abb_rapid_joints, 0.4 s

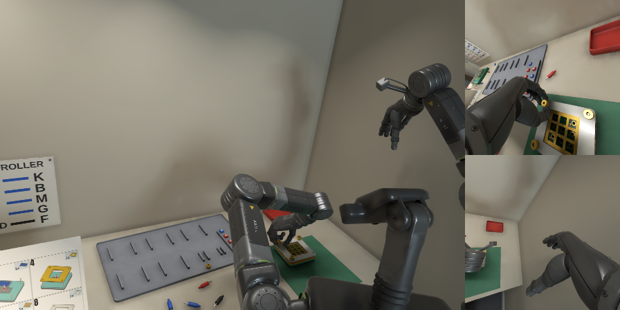R joints 148 8 -78 42 -94 106 -145, 545 -85 1294, 0 0 -100, 100 -1 0, 96, tips 15 -12 123, 21 106 124, 4 106 125, -13 107 122, -28 104 102. L joints 121 20 -115 89 84 -101 138, 564 166 850, 0 0 -100, -27 -96 0, 19, tips 15 -31 124, 24 -66 126, 6 -64 125, -10 -40 65, -21 -39 59. Torso joints 162. Base. Camera -459 280 1599, 92 8 -39, 13 -99 10
T_ROB_R: MoveAbsJ [148.0,7.9,-77.7,41.9,-94.0,106.2,-145.3], vmax, fine, tool0;
T_ROB_R: g_MoveTo 96.0;
T_ROB_R: Set_thumb [15.0,-12.0,123.1];
T_ROB_R: Set_index [21.1,105.6,124.2];
T_ROB_R: Set_middle [4.0,106.3,125.3];
T_ROB_R: Set_ring [-12.5,106.7,121.6];
T_ROB_R: Set_little [-28.1,104.4,102.2];
T_ROB_L: MoveAbsJ [120.6,19.9,-114.7,88.9,84.0,-100.9,137.7], vmax, fine, tool0;
T_ROB_L: g_MoveTo 18.8;
T_ROB_L: Set_thumb [15.1,-31.1,124.3];
T_ROB_L: Set_index [24.2,-66.3,126.1];
T_ROB_L: Set_middle [6.3,-63.6,125.1];
T_ROB_L: Set_ring [-9.9,-40.0,65.4];
T_ROB_L: Set_little [-21.1,-38.8,59.3];
Set_torso [161.9];
Set_base [0.0,0.0,0.0];

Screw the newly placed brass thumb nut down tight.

T_ROB_L: MoveAbsJ [119.4,18.0,-114.5,82.6,84.9,-102.0,137.0], vmax, fine, tool0;
T_ROB_L: g_MoveTo 18.2;
T_ROB_L: Set_thumb [15.2,-29.9,124.1];
T_ROB_L: Set_index [23.1,-63.4,125.4];
T_ROB_L: Set_ring [-9.9,-39.9,65.3];
T_ROB_L: Set_little [-20.8,-38.8,59.3];
Set_base [0.0,-0.1,0.0];
